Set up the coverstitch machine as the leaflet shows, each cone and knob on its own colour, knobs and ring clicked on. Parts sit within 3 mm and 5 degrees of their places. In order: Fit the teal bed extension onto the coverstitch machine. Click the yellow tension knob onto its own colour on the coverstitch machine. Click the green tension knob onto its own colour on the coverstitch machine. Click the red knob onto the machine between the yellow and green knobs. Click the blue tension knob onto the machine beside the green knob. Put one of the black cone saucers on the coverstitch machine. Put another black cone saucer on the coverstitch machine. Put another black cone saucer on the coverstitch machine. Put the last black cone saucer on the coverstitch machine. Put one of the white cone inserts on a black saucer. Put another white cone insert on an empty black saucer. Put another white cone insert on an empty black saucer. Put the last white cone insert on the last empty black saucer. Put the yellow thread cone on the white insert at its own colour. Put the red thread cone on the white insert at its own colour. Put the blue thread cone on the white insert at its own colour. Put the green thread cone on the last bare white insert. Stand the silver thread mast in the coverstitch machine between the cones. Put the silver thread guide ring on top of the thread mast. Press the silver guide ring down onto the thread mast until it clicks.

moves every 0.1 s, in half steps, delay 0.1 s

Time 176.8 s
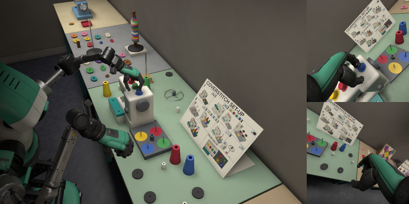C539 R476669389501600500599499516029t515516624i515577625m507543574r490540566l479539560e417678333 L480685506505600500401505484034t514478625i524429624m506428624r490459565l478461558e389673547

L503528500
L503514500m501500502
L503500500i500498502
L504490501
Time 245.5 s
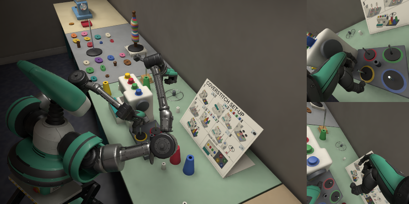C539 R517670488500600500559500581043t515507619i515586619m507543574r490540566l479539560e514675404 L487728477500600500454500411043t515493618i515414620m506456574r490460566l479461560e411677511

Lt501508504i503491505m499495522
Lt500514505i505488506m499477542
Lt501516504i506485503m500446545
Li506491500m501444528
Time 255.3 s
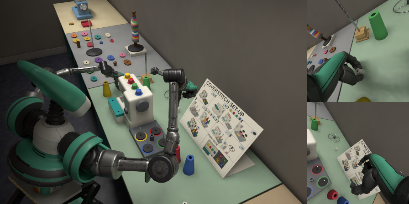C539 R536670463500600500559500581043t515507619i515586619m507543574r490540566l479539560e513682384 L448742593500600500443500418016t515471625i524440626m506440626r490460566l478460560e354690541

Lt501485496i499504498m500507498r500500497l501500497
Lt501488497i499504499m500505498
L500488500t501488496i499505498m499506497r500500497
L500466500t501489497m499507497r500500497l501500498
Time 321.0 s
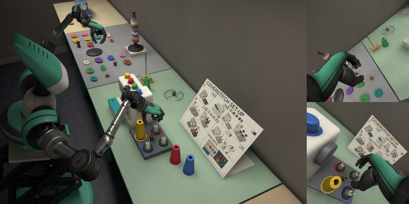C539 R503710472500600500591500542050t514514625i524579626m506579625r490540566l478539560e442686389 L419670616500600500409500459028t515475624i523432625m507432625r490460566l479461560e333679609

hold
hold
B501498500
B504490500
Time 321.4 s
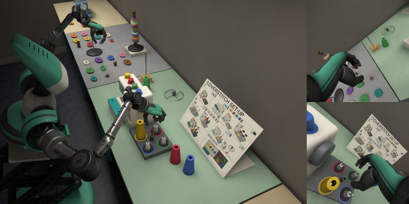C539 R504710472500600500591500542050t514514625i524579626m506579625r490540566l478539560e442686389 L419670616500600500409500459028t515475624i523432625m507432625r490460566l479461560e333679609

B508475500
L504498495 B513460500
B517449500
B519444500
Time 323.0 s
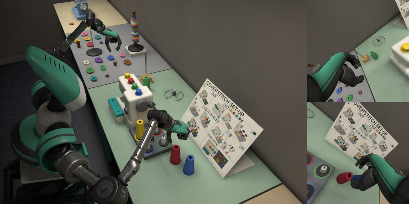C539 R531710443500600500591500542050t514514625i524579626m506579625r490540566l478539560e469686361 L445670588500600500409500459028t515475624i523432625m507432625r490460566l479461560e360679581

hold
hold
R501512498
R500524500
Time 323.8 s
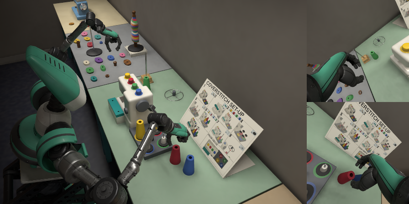C539 R531715443500600500591500542050t514514625i524579626m506579625r490540566l478539560e468688360 L445670588500600500409500459028t515475624i523432625m507432625r490460566l479461560e360679581

R500500500
hold
hold
R500518500
R500536503
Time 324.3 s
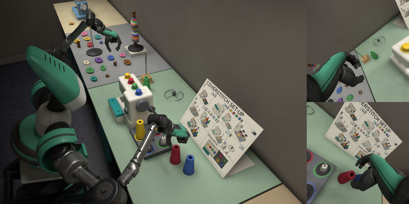C539 R531716443500600500591500542050t514514625i524579626m506579625r490540566l478539560e468688360 L445670588500600500409500459028t515475624i523432625m507432625r490460566l479461560e360679581

R500550503
R499548502
R498540499
R498530499
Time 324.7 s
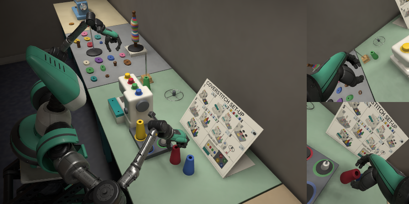C539 R531726444500600500591500542050t514514625i524579626m506579625r490540566l478539560e468690359 L445670588500600500409500459028t515475624i523432625m507432625r490460566l479461560e360679581

R500516500
hold
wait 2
Rt501505500i500495500m500495500
hold
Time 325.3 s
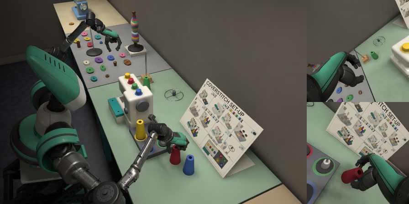C539 R531729444500600500591500542050t514514625i524579626m506579625r490540566l478539560e467692359 L445670588500600500409500459028t515475624i523432625m507432625r490460566l479461560e360679581

Rt500505500i500494500m500495500
Rt500505500i500494500m500495500
Rt500504500i500494500m500495500
Rt500504500i500494500m500495500
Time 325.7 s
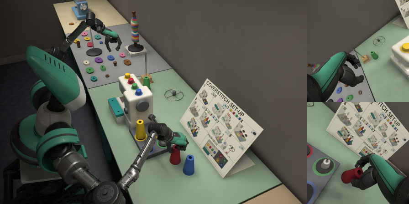C539 R531729444500600500591500542038t515520625i524573626m506573625r490540566l478539560e467692359 L445670588500600500409500459028t515475624i523432625m507432625r490460566l479461560e360679581

Rt500505500i500494500m500495500
Rt500504499i500498499m500498499
Rt501511497i499496498m500496498r500500498l501501498
Rt502517496i499493498m500494497r500500497
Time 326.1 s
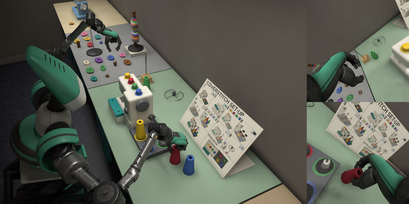C539 R531729444500600500591500542033t515521625i524569626m506569626r490540566l478539560e467692359 L445670588500600500409500459028t515475624i523432625m507432625r490460566l479461560e360679581

Rt502518495i499491498m500492497l501500497
Rt501517496r500500497l500500497
Rt501514497i499492498m500493498r500500497
Rt501511498i499493499m500494499l500500498
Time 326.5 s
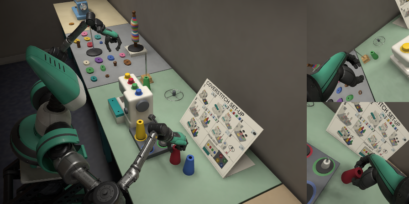C539 R531729444500600500591500542031t515523624i524569625m506569625r490540563l479539557e467692359 L445670588500600500409500459028t515475624i523432625m507432625r490460566l479461560e360679581

Rr500500497l501501498
R500496500m500494498l501501498
R500478500t501512498r500501497l500501498
R499456502
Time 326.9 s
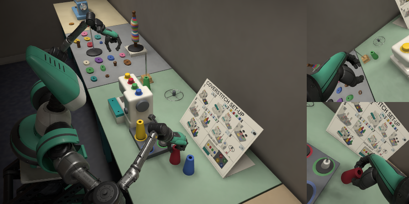C539 R531729444500600500591500542031t515522624i524568626m506569625r490540559l479540553e467691359 L445670588500600500409500459028t515475624i523432625m507432625r490460566l479461560e360679581

R495434506i499494498l500501498
R490422515t501514497r500501499l500501498e514472520
R486410532t502516496i499493498m500494498e521464531
R479408547t502518496i498492498m500493498r499501499
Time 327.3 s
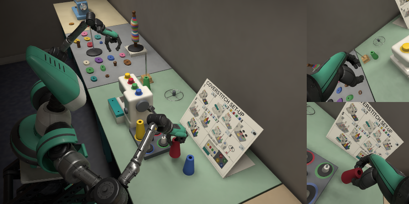C539 R530715446500600500591500542031t515522624i524568625m506569625r490541557l478542551e469688361 L445670588500600500409500459028t515475624i523432625m507432625r490460566l479461560e360679581

R468414562r499501499
R462428573m500492497
R455448585r500502499
R450468591e527464567 Le500502500
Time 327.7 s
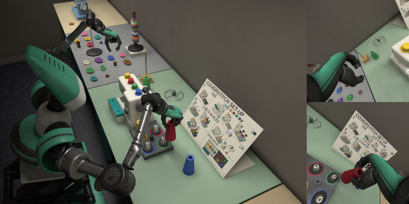C539 R523699459500600500591500542031t515523624i523568625m506569625r490542556l478542551e475681370 L445670588500600500409500459028t515475624i523432625m507432625r490460566l479461560e359679581

R446492593e522468563
R448506587
R454514576
R461516562
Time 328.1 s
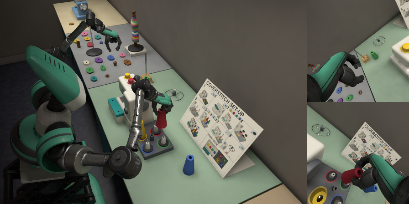C539 R513698477500600500591500542031t515523624i523568625m507569625r490543556l478542551e480675384 L445670588500600500409500459028t515475624i523432625m507432625r490460566l479461560e359679581

R470514548
R476510538
R488506521
hold
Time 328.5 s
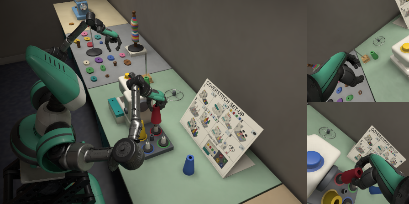C539 R508700486500600500591500542031t515523624i523568625m507569625r490543556l478542551e482674392 L445670588500600500409500459028t515475624i523432625m507432625r490460566l479461560e359679581

hold
R498498499
hold
hold
R500516500
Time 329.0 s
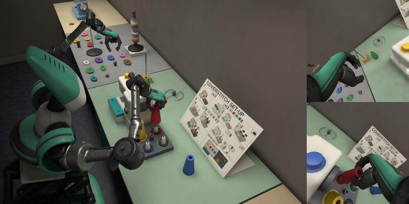C539 R507701487500600500591500542031t515523624i523568625m507569625r490543556l478542551e482674393 L445670588500600500409500459028t515475624i523432625m507432625r490460566l479461560e359679581

R501536498e501508493
R501556498
R500562500
R500562500
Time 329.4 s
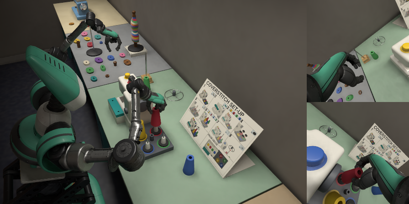C539 R507707487500600500591500542031t515523624i523568625m507569625r490543556l478542551e483676392 L445671588500600500409500459028t515475624i523432625m507432625r490460566l479461560e359679581

R498554499t501512498i500494499m499495499
R498538499t501513497m499494498
R498526499t502515496i499493498
Rt502517496i499492498m500492497
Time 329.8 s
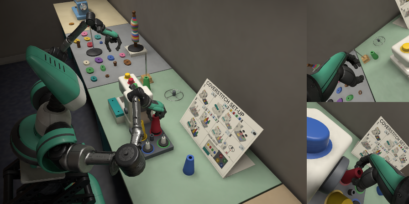C539 R507718487500600500591500542031t515523624i524568626m506569625r490543556l478542551e483681391 L445670588500600500409500459028t515475624i523432625m507432625r490460566l479461560e359679581

R500504500t502517496i499491498
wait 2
Rt501509498i499496499m500496499
Rt500501500i499500500m499500500
Rt500499500i500501500m500501500
Rt500499500i500502500m500502500
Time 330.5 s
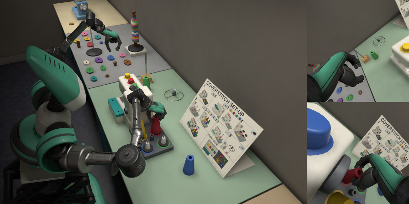C539 R507720487500600500591500542033t515521624i524569626m506569625r490543556l478542551e484682391 L445670588500600500409500459028t515475624i523432625m507432625r490460566l479461560e359679581

Rt500498500i500502500m500502500
Rt500498500i500503500m500503500
Rt500492500i500509500m500508500r500498504l500499503
Rt500494500r500499503
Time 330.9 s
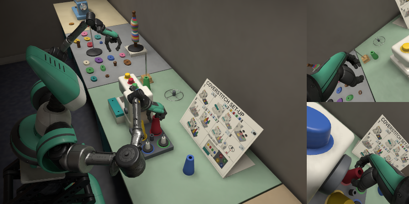C539 R507720487500600500591500542038t515519624i524572626m506572625r490543556l478542551e484682391 L445670588500600500409500459028t515475624i523432625m507432625r490460566l479461560e359679581

Rt500496500r500498507l501498506
Rr500499504l500499504
Rr500500504l500500503
Rr500500502l500500502
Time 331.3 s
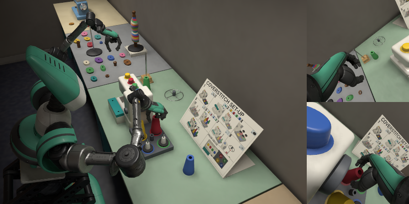C539 R507720487500600500591500542050t515514624i524579626m506579625r490541563l478540557e484682391 L445670588500600500409500459028t515475624i523432625m507432625r490460566l479461560e359679581

Rr500500502
hold
R500496500r500500502l501500501
R500494500r500499501
R498486499m501500500r500499501
R501472496r500499501l500499501
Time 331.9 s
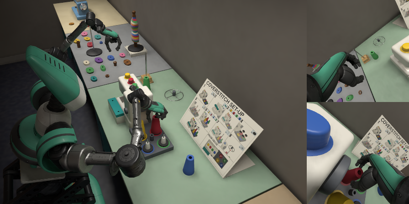C539 R507719487500600500591500542050t515514624i524579626m506579625r490541565l479540559e484681391 L445670588500600500409500459028t515475624i523432625m507432625r490460566l479461560e359679581

R511466483e493486486
R524470462e489492470
R537484440e484504450
R547496425e479512438
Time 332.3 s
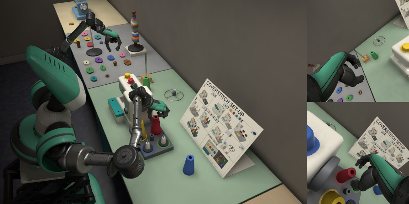C539 R510714482500600500591500542050t515514624i524579626m507579625r490540566l479539560e482680388 L445670588500600500409500459028t515475624i523432625m507432625r490460566l479461560e359679581

R555504416
R556504411
R558506410
R559504411
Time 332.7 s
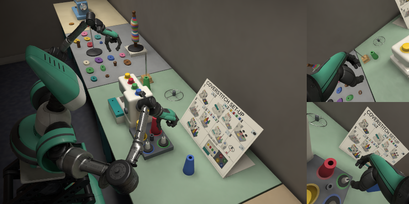C539 R521714465500600500591500542050t515514624i524579626m507579625r490540566l479539560e478683375 L445670588500600500409500459028t515475624i523432625m507432625r490460566l479461560e359679581

R559504411
R558504410
R556504411e473506464
R554502417
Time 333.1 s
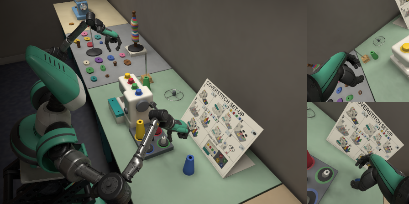C539 R533715447500600500591500542050t515514624i524579626m507579625r490540566l479539560e472687364 L445670588500600500409500459028t515475624i523432625m507432625r490460566l479461560e359679581

R546502426
R539504438
R533502449
R526500459
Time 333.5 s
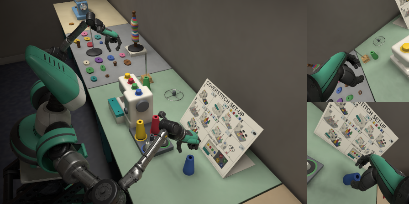C539 R542716434500600501591500542050t515514624i524579626m507579625r490540566l479539560e467688359 L445670588500600500409500459028t515475624i523432625m507432625r490460566l479461560e359679581

R518500473
R507500488
hold
hold
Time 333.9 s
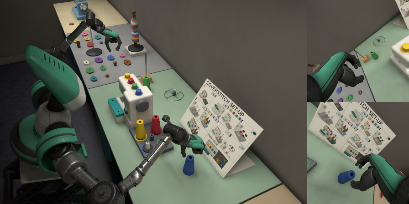C539 R546716428500600501591500542050t515514624i524579626m507579625r490540566l479539560e466689358 L445670588500600500409500459028t515475624i523432625m507432625r490460566l479461560e359679581

R500518503
R500538503
R502550501
R500548500
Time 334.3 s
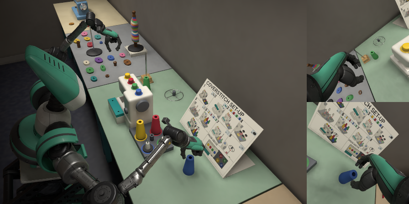C539 R546721428500600500591500542050t515514624i524579626m507579625r490540566l479539560e466690358 L445670588500600500409500459028t515475624i523432625m507432625r490460566l479461560e359679581

R500540500
R500530500
R498516499
R498506499
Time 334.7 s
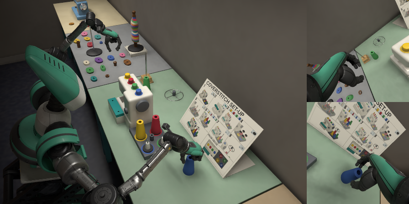C539 R546729428500600500591500542050t515514624i524579626m507579625r490540566l479539560e465692357 L445670588500600500409500459028t515475624i523432625m507432625r490460566l479461560e359679581

R500500500
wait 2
Rt500505500i500495500m500495500
hold
Rt500505500i500494500m500495500
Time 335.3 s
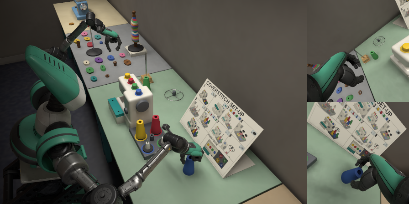C539 R546729428500600500591500542050t515514624i524579626m507579625r490540566l479539560e465692357 L445670588500600500409500459028t515475624i523432625m507432625r490460566l479461560e359679581

Rt500504500i500494500m500495500
Rt500504500i500494500m500495500
Rt500504500i500494500m500495500
Rt500504500i500494500m500495500
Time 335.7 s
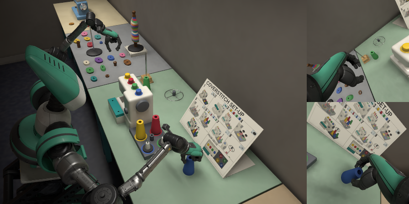C539 R546729428500600500591500542035t515520624i524571626m507571625r490540566l479539560e465692357 L445670588500600500409500459028t515475624i523432625m507432625r490460566l479461560e359679581

Rt500501500i499498500m500499500
Rt500508499i499497499m499497499r500500499l500501499
Rt501515497i499494498m499495498r500500497l501500497
Rt501519495i499492497m499493497
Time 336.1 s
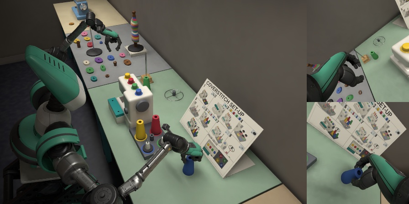C539 R546729428500600500591500542033t515521625i524568626m507569626r490540566l479539559e465692357 L445670588500600500409500459028t515475624i523432625m507432625r490460566l479461560e359679581

Rr500500497l501501497
Rt501518496i499490498m500491497r500500497l501501497
Rr500500497
Rr500500497l500500498
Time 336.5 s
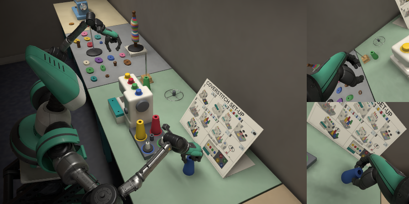C539 R546729428500600500591500542030t515523624i524568625m506569625r490540562l479540555e465692357 L445670588500600500409500459028t515475624i523432625m507432625r490460566l479461560e359679581

Rr500500497l500500498
hold
R498496499r500501498l500501498
R498478499
R497454500
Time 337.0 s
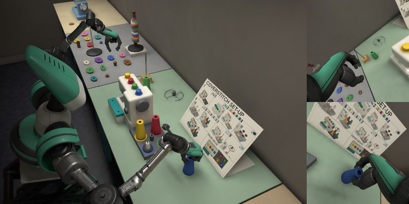C539 R546729428500600500591500542030t515522624i524567626m506569625r490540558l479540553e465692357 L445670588500600500409500459028t515475624i523432625m507432625r490460566l479461560e359679581

R488434508500498500500r499501499l500501499
R473428517500494500500e503478503
R450432528500488500500
R430438540499484502500t502518495r500501499
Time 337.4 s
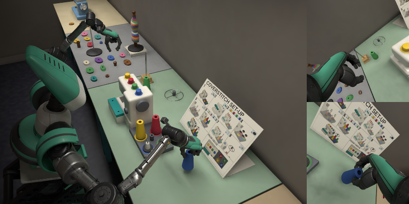C539 R544718430500600500590500543030t515522624i524567626m506569625r490541557l478541551e466690358 L445670588500600500409500459028t515475624i523432625m507432625r490460566l479461560e359679581

R415448548499482502500
R408458551500480500500
R404468552500478500500
R404474555500478500500
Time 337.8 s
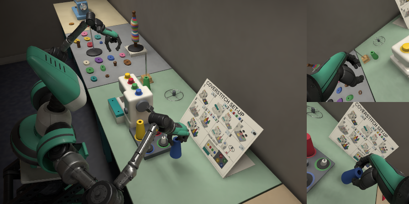C539 R530708437500600500585500552030t515523624i524567626m506569625r490542556l478542551e465687357 L445670588500600500409500459028t515475624i523432625m507432625r490460566l479461560e360679581

R407478555500478500500
R411480550500478503500
R423484542500482503500
R435488537500484500500e505486509
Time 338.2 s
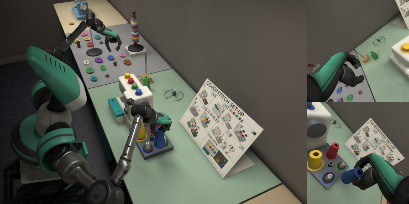C539 R509703449501600500575500566030t515523624i524567626m506569625r490542556l478542551e466686358 L445670588500600500409500459028t515475624i523432625m507432625r490460566l479461560e360679581

R450492528500488500500e505486509
R461492522502490501500e503490505
R477498512
R492498504
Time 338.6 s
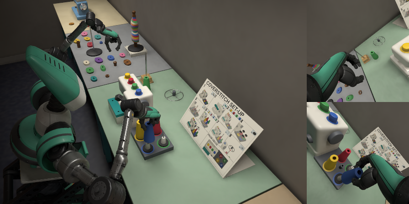C539 R498701455500600500569500573030t515523624i524567626m506569625r490542556l478542551e467683359 L445670588500600500409500459028t515475624i523432625m507432625r490460566l479461560e359679581

hold
hold
hold
hold
R499518502
